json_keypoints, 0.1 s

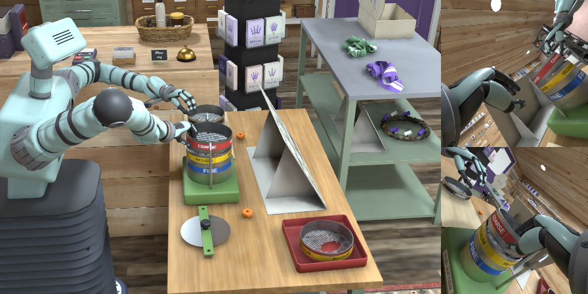R 494 -8 973, 34 29 -90, 72 54 44, 0, tips 13 34 104, 18 46 105, 3 44 106. L 500 229 965, 55 -61 -57, -38 43 -82, 19, tips 12 -24 104, 18 -55 105, 4 -55 105. Base. Camera 487 -1530 1847, 6 86 -51, 100 -7 -1
{"right": {"points": [453.5, -43.1, 1080.2, 486.7, -13.7, 968.2, 501.1, -3.0, 977.1], "thumb": [12.5, 33.7, 103.8], "index": [17.6, 46.1, 104.6], "middle": [3.4, 43.7, 105.8]}, "left": {"points": [433.8, 302.4, 1033.8, 492.1, 237.8, 948.9, 507.2, 221.0, 981.1], "thumb": [12.2, -23.5, 104.1], "index": [17.7, -55.5, 105.5], "middle": [3.5, -55.4, 105.2]}, "base": [0.0, 0.0, 0.000]}

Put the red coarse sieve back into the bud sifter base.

{"right": {"points": [450.2, -46.7, 1074.5, 486.7, -15.0, 964.2, 500.8, -4.4, 973.7], "thumb": [12.8, 47.1, 98.6], "index": [17.3, 41.3, 102.9], "middle": [3.8, 36.6, 101.9]}, "left": {"points": [433.9, 302.1, 1033.8, 492.2, 237.6, 948.8, 507.3, 220.7, 981.2], "thumb": [12.2, -23.6, 104.1], "index": [17.7, -55.7, 105.4], "middle": [3.6, -55.1, 105.2]}, "base": [0.0, 0.1, 0.000]}
